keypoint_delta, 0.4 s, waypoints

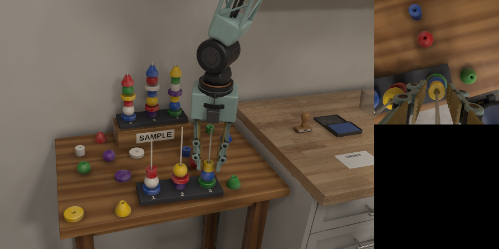R 92 617 922, 1 100 7, 100 0 -10, 42. Base. Camera 720, 2 47 88, 100 -5 0

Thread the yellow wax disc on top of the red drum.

R449471418480501497522501499 B500500500
